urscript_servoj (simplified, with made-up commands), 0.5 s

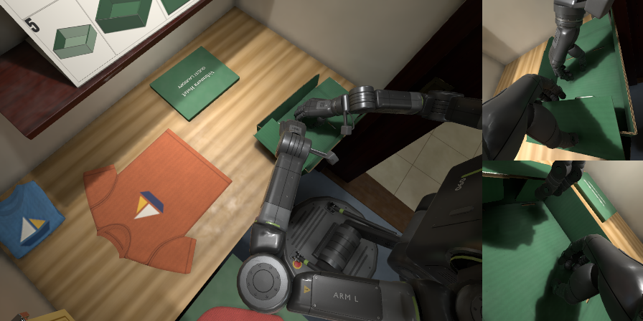R joints 24 35 -42 111 26 -68 27, 446 -130 16, 2 2 -100, 93 38 3, 27, tips 17 30 122, 20 71 125, 4 71 125, -12 73 122, -28 75 110. L joints 75 35 -90 103 74 -46 2, 435 13 97, 1 -2 -100, -38 93 -3, 63, tips 14 -6 125, 21 -84 125, 4 -86 125, -11 -91 121, -27 -90 109. Torso joints 324. Base. Camera 368 413 857, 19 -31 -93, -76 -64 6
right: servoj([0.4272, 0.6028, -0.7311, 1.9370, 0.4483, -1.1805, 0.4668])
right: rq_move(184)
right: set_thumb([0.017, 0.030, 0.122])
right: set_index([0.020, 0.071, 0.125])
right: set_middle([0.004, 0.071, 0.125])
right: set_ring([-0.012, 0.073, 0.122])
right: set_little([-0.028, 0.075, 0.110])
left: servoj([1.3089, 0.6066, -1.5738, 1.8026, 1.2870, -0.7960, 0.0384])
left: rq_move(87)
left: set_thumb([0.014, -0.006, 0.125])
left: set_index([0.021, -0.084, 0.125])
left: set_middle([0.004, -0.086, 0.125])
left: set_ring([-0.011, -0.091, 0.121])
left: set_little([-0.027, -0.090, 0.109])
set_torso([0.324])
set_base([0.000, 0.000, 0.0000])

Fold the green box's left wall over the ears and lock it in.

right: servoj([0.4177, 0.6000, -0.7444, 1.9132, 0.4463, -1.1789, 0.4595])
right: rq_move(164)
right: set_thumb([0.015, 0.022, 0.124])
right: set_index([0.021, 0.071, 0.125])
right: set_middle([0.004, 0.072, 0.125])
right: set_ring([-0.012, 0.074, 0.122])
right: set_little([-0.027, 0.076, 0.109])
left: servoj([1.3499, 0.5504, -1.5828, 1.7263, 1.3999, -0.8909, -0.0889])
left: rq_move(76)
left: set_thumb([0.015, -0.005, 0.125])
left: set_index([0.021, -0.090, 0.125])
left: set_middle([0.004, -0.090, 0.125])
left: set_ring([-0.012, -0.092, 0.121])
left: set_little([-0.028, -0.093, 0.108])
